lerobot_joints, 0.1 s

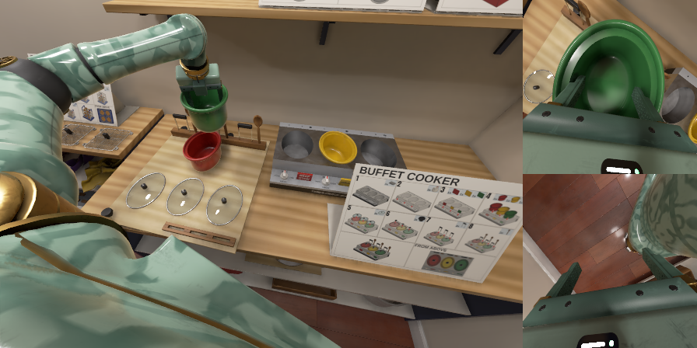R joints 29 29 -128 53 -118 20 -128, 84 -323 558, -26 0 -97, -1 100 0, 110. L joints 94 69 -85 95 103 -105 99, 509 480 1147, 28 26 -92, 65 -76 -1, 84. Torso joints 428. Base. Head 30 50. Camera 105 40 1461, 56 32 -77, 50 -87 0
{"right_j1.pos": 28.5, "right_j2.pos": 29.0, "right_j3.pos": -127.8, "right_j4.pos": 52.5, "right_j5.pos": -117.7, "right_j6.pos": 20.4, "right_j7.pos": -128.2, "right_grip.pos": 100, "left_j1.pos": 93.7, "left_j2.pos": 69.3, "left_j3.pos": -84.6, "left_j4.pos": 94.9, "left_j5.pos": 103.1, "left_j6.pos": -105.3, "left_j7.pos": 99.1, "left_grip.pos": 76, "t1.pos": 428.3, "forward.pos": 0.0, "left.pos": 0.0, "turn_left.pos": 0.0, "pan.pos": 30.1, "tilt.pos": 50.0}

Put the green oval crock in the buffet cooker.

{"right_j1.pos": 28.3, "right_j2.pos": 28.8, "right_j3.pos": -127.9, "right_j4.pos": 51.5, "right_j5.pos": -114.9, "right_j6.pos": 19.8, "right_j7.pos": -130.7, "right_grip.pos": 100, "left_j1.pos": 94.0, "left_j2.pos": 68.7, "left_j3.pos": -84.6, "left_j4.pos": 94.9, "left_j5.pos": 103.5, "left_j6.pos": -106.2, "left_j7.pos": 99.8, "left_grip.pos": 89, "t1.pos": 428.5, "forward.pos": 7.6, "left.pos": -11.2, "turn_left.pos": -2.2, "pan.pos": 30.0, "tilt.pos": 50.0}
